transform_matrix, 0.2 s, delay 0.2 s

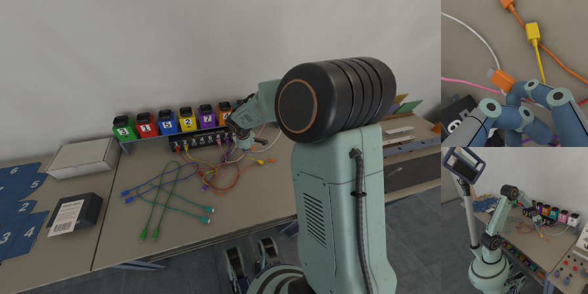R 497 -65 75, 13 -37 -92, -30 87 -40, 12, tips 0 28 102, 6 2 145, -6 2 144. Base. Camera 60 192 644, 64 -16 -75, -24 -97 0
matrix: -0.943 -0.304 0.134 0.497 -0.332 0.866 -0.373 -0.065 -0.003 -0.397 -0.918 0.075; gripper: 0.012; thumb: 0.000 0.028 0.102; index: 0.006 0.002 0.145; middle: -0.006 0.002 0.144
base: 0.000 0.000 0.000

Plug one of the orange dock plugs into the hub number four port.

matrix: -0.657 -0.702 0.275 0.505 -0.754 0.613 -0.239 -0.002 -0.001 -0.364 -0.931 0.099; gripper: 0.008; index: -0.003 0.002 0.140; middle: 0.004 0.001 0.139
